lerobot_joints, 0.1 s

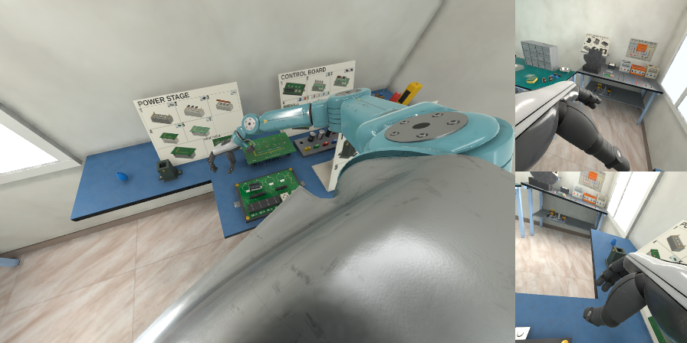R joints 52 54 -77 84 -69 33 149, 463 -213 890, -17 33 -93, 77 63 8, 42, tips 15 18 124, 21 76 125, 4 75 125. L joints 133 37 -134 142 66 -106 -148, 420 297 1185, 76 11 -64, 14 -99 0, 96, tips 15 12 123, 21 -106 124, 4 -106 125. Torso joints 404. Base. Head -44 56. Camera 90 -49 1448, 40 -38 -83, -69 -72 0
{"right_j1.pos": 52.4, "right_j2.pos": 53.5, "right_j3.pos": -77.3, "right_j4.pos": 84.0, "right_j5.pos": -69.2, "right_j6.pos": 32.9, "right_j7.pos": 149.4, "right_grip.pos": 44, "right_thumb_x.pos": 15.3, "right_thumb_y.pos": 18.1, "right_thumb_z.pos": 124.0, "right_index_x.pos": 21.2, "right_index_y.pos": 75.6, "right_index_z.pos": 125.0, "right_middle_x.pos": 4.3, "right_middle_y.pos": 75.0, "right_middle_z.pos": 125.4, "left_j1.pos": 133.3, "left_j2.pos": 36.7, "left_j3.pos": -133.6, "left_j4.pos": 141.5, "left_j5.pos": 65.8, "left_j6.pos": -106.2, "left_j7.pos": -148.1, "left_grip.pos": 100, "left_thumb_x.pos": 15.2, "left_thumb_y.pos": 12.0, "left_thumb_z.pos": 123.1, "left_index_x.pos": 21.2, "left_index_y.pos": -105.6, "left_index_z.pos": 124.2, "left_middle_x.pos": 4.1, "left_middle_y.pos": -106.2, "left_middle_z.pos": 125.3, "t1.pos": 403.8, "forward.pos": 0.0, "left.pos": 0.0, "turn_left.pos": 0.0, "pan.pos": -43.7, "tilt.pos": 56.1}

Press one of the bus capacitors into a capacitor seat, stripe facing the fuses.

{"right_j1.pos": 44.9, "right_j2.pos": 61.4, "right_j3.pos": -75.6, "right_j4.pos": 92.1, "right_j5.pos": -64.3, "right_j6.pos": 21.8, "right_j7.pos": 154.6, "right_grip.pos": 44, "right_thumb_x.pos": 15.4, "right_thumb_y.pos": 17.9, "right_thumb_z.pos": 124.0, "right_index_x.pos": 21.1, "right_index_y.pos": 75.6, "right_index_z.pos": 125.0, "right_middle_x.pos": 4.4, "right_middle_y.pos": 75.1, "right_middle_z.pos": 125.4, "left_j1.pos": 133.3, "left_j2.pos": 36.6, "left_j3.pos": -133.6, "left_j4.pos": 141.5, "left_j5.pos": 65.8, "left_j6.pos": -106.3, "left_j7.pos": -148.1, "left_grip.pos": 100, "left_thumb_x.pos": 15.1, "left_thumb_y.pos": 11.9, "left_thumb_z.pos": 123.1, "left_index_x.pos": 21.2, "left_index_y.pos": -105.6, "left_index_z.pos": 124.3, "left_middle_x.pos": 4.1, "left_middle_y.pos": -106.1, "left_middle_z.pos": 125.3, "t1.pos": 403.8, "forward.pos": -0.1, "left.pos": -0.2, "turn_left.pos": 0.0, "pan.pos": -43.6, "tilt.pos": 56.1}
